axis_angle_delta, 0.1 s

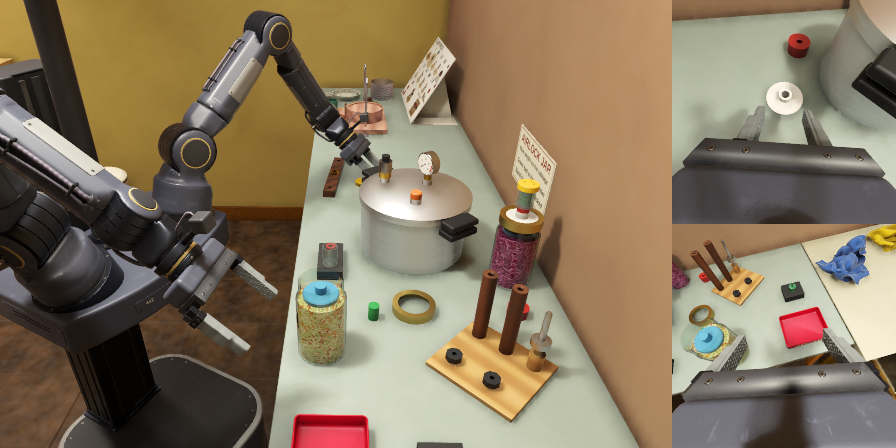R 521 -166 228, 74 21 -64, 27 -96 0, 110. L 359 641 86, 73 11 -67, 16 -99 1, 54. Base. Camera 888 -599 723, -41 75 -52, 88 48 0

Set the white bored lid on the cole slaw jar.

right position: 0.0 0.0 0.0
left position: 3.4 0.5 -1.9; rotation: 0.44 -0.87 0.20 2.5
base: 0.0 0.0 0.0
